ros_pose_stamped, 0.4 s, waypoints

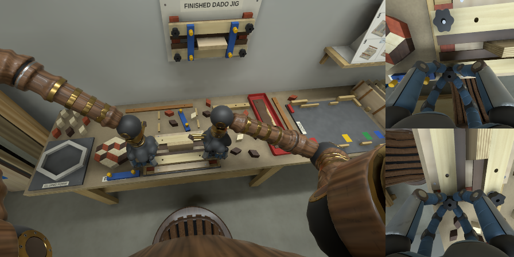R 437 -153 52, -1 1 -100, 63 -78 -1, 29, tips 0 -24 178, 24 -1 178, 0 24 178, -24 0 178. L 439 166 52, 0 0 -100, 64 -77 0, 29, tips 0 24 178, 25 0 177, 0 -25 178, -23 0 178. Base. Camera 107 -10 784, 55 -7 -83, -13 -99 0
right_pose: {position: {x: 0.4370, y: -0.1531, z: 0.0521}, orientation: {x: -0.943, y: -0.332, z: 0.004, w: 0.005}}
right_gripper: {position: 0.0288}
right_thumb: {thumb_x: 0.0000, thumb_y: -0.0242, thumb_z: 0.1776}
right_index: {index_x: 0.0244, index_y: -0.0007, index_z: 0.1782}
right_middle: {middle_x: -0.0002, middle_y: 0.0242, middle_z: 0.1781}
right_ring: {ring_x: -0.0239, ring_y: -0.0001, ring_z: 0.1780}
left_pose: {position: {x: 0.4393, y: 0.1659, z: 0.0519}, orientation: {x: 0.941, y: 0.340, z: 0.002, w: 0.001}}
left_gripper: {position: 0.0289}
left_thumb: {thumb_x: 0.0000, thumb_y: 0.0238, thumb_z: 0.1776}
left_index: {index_x: 0.0250, index_y: -0.0001, index_z: 0.1775}
left_middle: {middle_x: 0.0004, middle_y: -0.0247, middle_z: 0.1775}
left_ring: {ring_x: -0.0235, ring_y: 0.0003, ring_z: 0.1781}
base: {forward: 0.0000, left: 0.0000, turn_left: 0.000}

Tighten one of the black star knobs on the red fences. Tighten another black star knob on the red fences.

right_pose: {position: {x: 0.4365, y: -0.1531, z: 0.0524}, orientation: {x: -0.993, y: -0.118, z: 0.006, w: -0.001}}
right_gripper: {position: 0.0138}
right_thumb: {thumb_x: 0.0000, thumb_y: -0.0167, thumb_z: 0.1744}
right_index: {index_x: 0.0109, index_y: -0.0003, index_z: 0.1711}
right_middle: {middle_x: 0.0001, middle_y: 0.0110, middle_z: 0.1712}
right_ring: {ring_x: -0.0102, ring_y: 0.0000, ring_z: 0.1710}
left_pose: {position: {x: 0.4394, y: 0.1655, z: 0.0535}, orientation: {x: 0.992, y: 0.125, z: 0.002, w: 0.002}}
left_gripper: {position: 0.0142}
left_thumb: {thumb_x: 0.0000, thumb_y: 0.0175, thumb_z: 0.1743}
left_index: {index_x: 0.0133, index_y: 0.0011, index_z: 0.1721}
left_middle: {middle_x: 0.0001, middle_y: -0.0132, middle_z: 0.1723}
left_ring: {ring_x: -0.0112, ring_y: -0.0011, ring_z: 0.1720}
